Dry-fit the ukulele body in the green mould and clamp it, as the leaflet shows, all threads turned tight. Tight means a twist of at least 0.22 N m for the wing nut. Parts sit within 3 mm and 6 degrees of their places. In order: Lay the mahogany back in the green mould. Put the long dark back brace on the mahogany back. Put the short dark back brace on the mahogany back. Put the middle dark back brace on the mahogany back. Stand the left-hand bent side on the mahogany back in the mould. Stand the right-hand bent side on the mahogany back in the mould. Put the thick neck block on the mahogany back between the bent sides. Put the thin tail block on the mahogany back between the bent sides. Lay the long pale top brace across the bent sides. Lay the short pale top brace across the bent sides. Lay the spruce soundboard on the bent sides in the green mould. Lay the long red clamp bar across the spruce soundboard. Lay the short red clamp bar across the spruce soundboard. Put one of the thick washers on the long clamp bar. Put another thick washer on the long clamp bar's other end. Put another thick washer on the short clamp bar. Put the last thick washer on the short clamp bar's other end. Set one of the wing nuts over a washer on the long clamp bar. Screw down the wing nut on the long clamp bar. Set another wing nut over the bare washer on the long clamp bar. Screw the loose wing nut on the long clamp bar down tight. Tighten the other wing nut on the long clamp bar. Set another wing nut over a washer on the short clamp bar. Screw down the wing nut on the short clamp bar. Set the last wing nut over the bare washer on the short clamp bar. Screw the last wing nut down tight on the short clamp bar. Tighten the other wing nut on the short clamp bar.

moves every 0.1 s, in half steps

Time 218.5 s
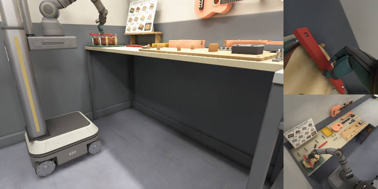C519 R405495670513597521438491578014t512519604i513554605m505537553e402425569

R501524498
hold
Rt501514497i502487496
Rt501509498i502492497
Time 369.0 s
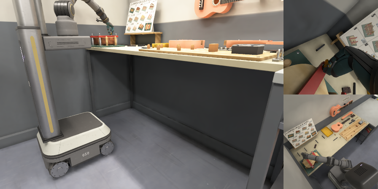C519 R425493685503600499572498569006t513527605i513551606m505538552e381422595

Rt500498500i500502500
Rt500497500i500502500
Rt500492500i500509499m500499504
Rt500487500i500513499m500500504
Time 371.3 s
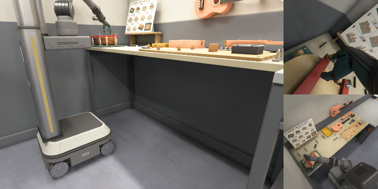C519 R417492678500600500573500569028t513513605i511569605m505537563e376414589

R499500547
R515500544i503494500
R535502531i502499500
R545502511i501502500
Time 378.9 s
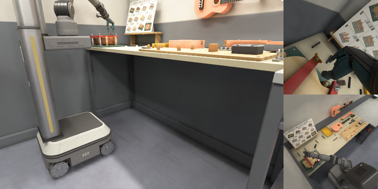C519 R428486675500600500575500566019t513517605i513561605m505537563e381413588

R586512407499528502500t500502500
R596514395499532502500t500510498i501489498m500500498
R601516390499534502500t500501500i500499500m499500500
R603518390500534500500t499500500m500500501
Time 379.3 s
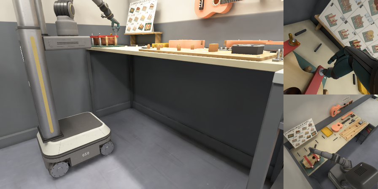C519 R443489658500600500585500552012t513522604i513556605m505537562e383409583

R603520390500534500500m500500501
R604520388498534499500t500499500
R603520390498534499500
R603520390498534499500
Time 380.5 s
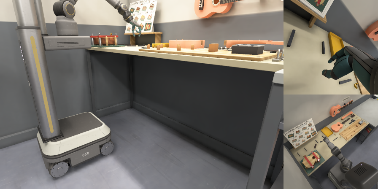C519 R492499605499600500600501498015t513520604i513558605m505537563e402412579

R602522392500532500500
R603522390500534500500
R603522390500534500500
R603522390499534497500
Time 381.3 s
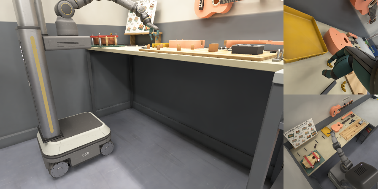C519 R523506572499600500593501463015t513520604i513558605m505537563e426428572

R573516420498524499500
R547512447499516497500
hold
hold
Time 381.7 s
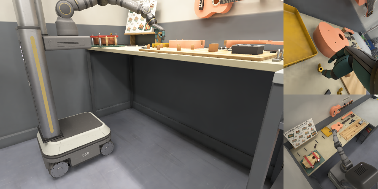C519 R533509561500600500589500454015t513520604i513558605m505537563e434438567

R504498498
R502498501500500500500
hold
R500500500
hold
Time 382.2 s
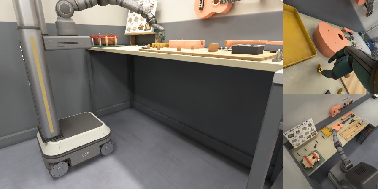C519 R533508561500600500588500453015t513520604i513558605m505537563e434438567

hold
hold
R497500501
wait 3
R502510497
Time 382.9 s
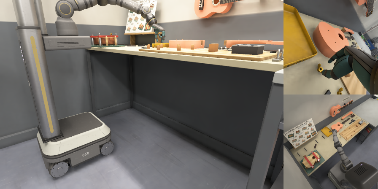C519 R533509561500600500588500453015t513520604i513558605m505537563e434438567

R503524495501498498500
R503542495
R502554497
R501552498
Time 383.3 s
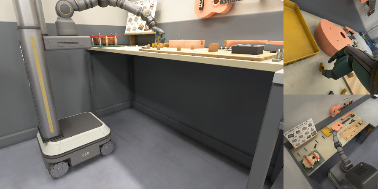C519 R533514560500600500589500454015t513520604i513558605m505537563e435440567

R500542500
R500524500
hold
R500504500
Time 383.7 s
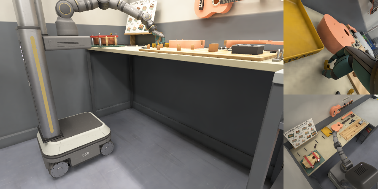C519 R533519560500600500589500454015t513520604i513558605m505537563e436443567

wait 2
Rt500502500i500497500
Rt500505500i500495500
R498502499i500495500
Rt500504500i500494500
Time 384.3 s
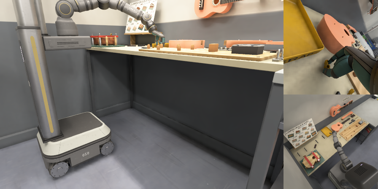C519 R533519560501600500589499454009t513524604i513555606m505537563e436443567

Rt500503500i500494500
Rt500503500i501493499
Rt500504500i501492499
Rt500502500i501495499
Rt500504499i501493498m500500499
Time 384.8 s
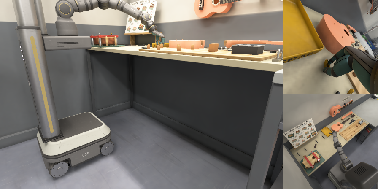C519 R533519560501600500589499454005t513526605i513551606m505537563e436443567

Rt501509497i502489496m500500497
Rt501514495i502486494
Ri502487495m500500497
Ri502486495m500500497
hold
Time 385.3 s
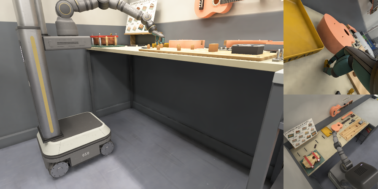C519 R533519560501600500589499454003t513527604i513549605m505537559e436443567

Rm500500497
hold
hold
Rm500500498
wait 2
Rm500501498
hold
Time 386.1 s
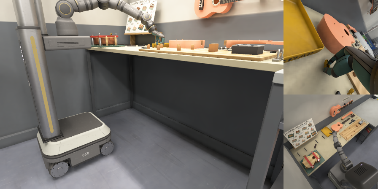C519 R533519560501600500589499454004t513527604i513549605m505538554e436443567

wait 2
R500500500
R500492500
R500480500
R500464500
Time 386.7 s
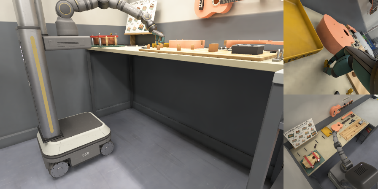C519 R533518560500600500589500454004t513527604i513549605m505538553e435443567

R500456500
R500466500
R500480500
R500492500
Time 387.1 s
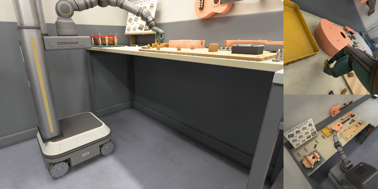C519 R533513560500600500589500454004t513527604i513549605m505538553e435440567

hold
hold
hold
R476488516499496502500
R451476533499490502500
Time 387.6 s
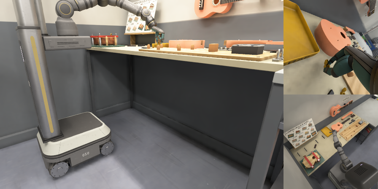C519 R533513561500600500589500455004t513527604i513549605m505538553e434439567

R422466553499482502500
R402464567499478502500t502514495i502487495
R390466575498476503500
R385470579498476503500
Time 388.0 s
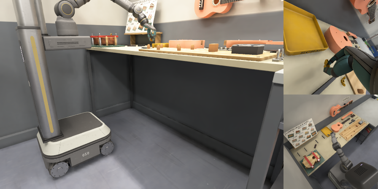C519 R516506572500600499594500466004t513528604i513550605m505538553e423425573

R383474578498474503500
R382478580500474504500
R382478580500474504500
R382480580498474503500
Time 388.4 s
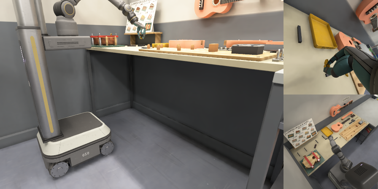C519 R498503585498600498598501480003t513528604i513550605m505538553e409414577

R382480580498474503500
R382480580498474503500
R383480578498474503500
R383480578498474503500
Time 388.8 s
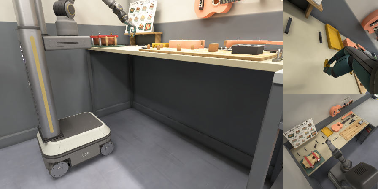C519 R479499599498600497600502495003t513528604i513550605m505538553e394408577

R383480578498474503500
R383480578498474503500
R382480580499474502500
R382480580499474502500
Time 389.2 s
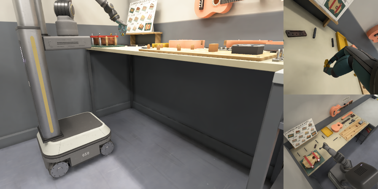C519 R462497610497600496600503508003t513528604i513550605m505538553e382404575

R383480578499474502500
R382480577497474501500
R383480576499472502500
R381482575500470500500
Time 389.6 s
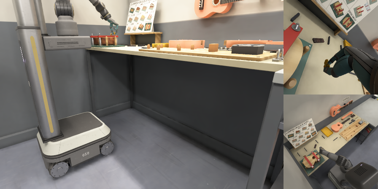C519 R443493623498600494597503522003t513528604i513550606m505538553e374401571

R379482571502470501500
R377482570503468499500
R376482567503466499500
R375482566503466499500
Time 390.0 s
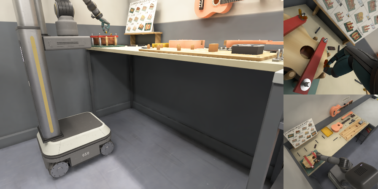C519 R420490637500600495591502542003t513528604i513550606m505538553e369400567

R374484563504466500500
R374484563506464499500e469504493
R374488563506464499500
R379490562506466499500
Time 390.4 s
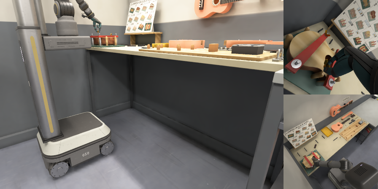C519 R400488647502600498581500559003t513528604i513550606m505538553e364400565

R395496553504470500500
R417498543504476500500
R448500527503484502500
hold
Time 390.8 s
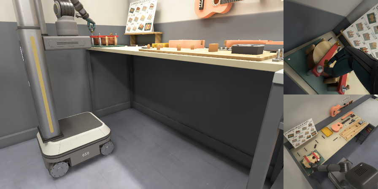C519 R387488654502600500573499568003t513528604i513550606m505538553e360402567

hold
hold
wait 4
R506498499
hold
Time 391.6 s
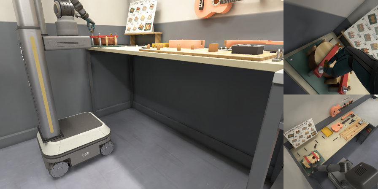C519 R386488655501600500572499569003t513528604i513550606m505538553e360402567

hold
hold
hold
R501508498500498500500
R501518498499498502500
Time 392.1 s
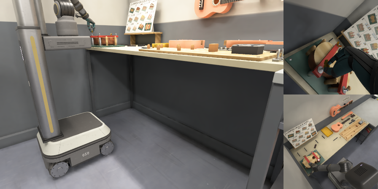C519 R387488655501600500572499569003t513528604i513550606m505538553e360402567

R502522497
R502518497
hold
R501506498
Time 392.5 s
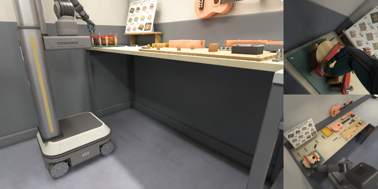C519 R387491654501600500572500570003t513528604i513550606m505538553e360403568

hold
R503500499
hold
hold
R503502499498498499500
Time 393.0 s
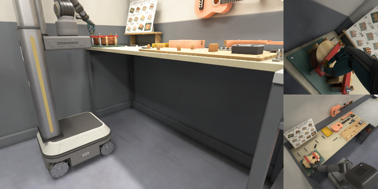C519 R387491654501600500572500570003t513528604i513550606m505538553e360403568

R503506499
R501510498
R500512500498500499500
hold
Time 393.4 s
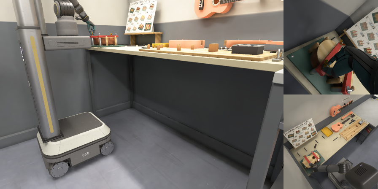C519 R386493654501600499571500570004t513528604i513550605m505538553e359404569

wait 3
R503500499t501507498i501493498
Rt501500500i500499500
Rt500499500i500501500
Rt500499500i500502500
Rt500498500i500502500
Rt500498500i500503500
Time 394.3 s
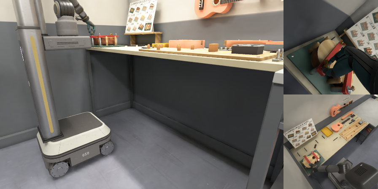C519 R386493654502600498571500570008t513525604i513552606m505538553e359404569

Rt500491500i500509500m500499503
Rt500488500i500513499
Rt500491500i500511500m500499506
Rm500500505
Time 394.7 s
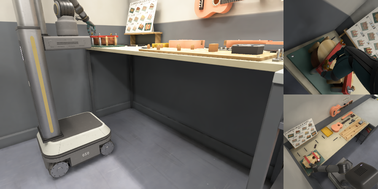C519 R386493654502600498571500570024t513514604i513565605m505537558e359404569

Rm500500505
hold
Rm500500502
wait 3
R502496497
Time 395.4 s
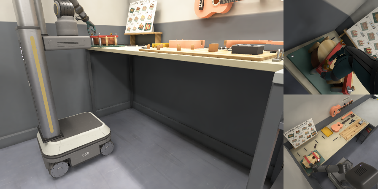C519 R386493654502600498571500570025t513513604i513566606m505537562e359404569

R504490490502498504500
R500486477
R500488458
R488494450502500501500
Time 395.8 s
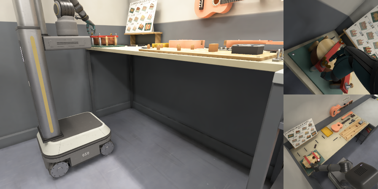C519 R386492650500600500571500571025t513513604i513566606m505537562e360402566

R474498451
R462500467
R455500489
R458500511i500496499
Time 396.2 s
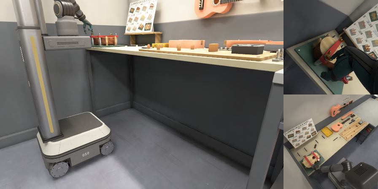C519 R381492646500600500571500570028t513513604i512571606m505537562e361400561

R465500530i500494499
R481500542i501493499
R499500547i502494500
R519502542
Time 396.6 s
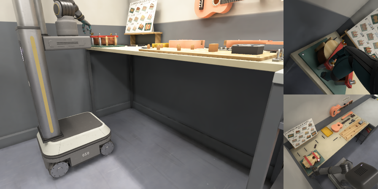C519 R378492652500600500571500570023t513513604i513561604m505537562e358402565

R539502529
R548502511i501503501
R548500490i500505501
R540500473i500506501
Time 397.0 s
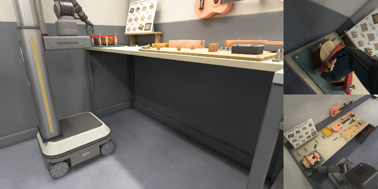C519 R384492653500600500571500571023t513514604i514561605m505537562e359403567

R528500459i499506500
R510500454i499506500
R488500455
R472500466i499500500
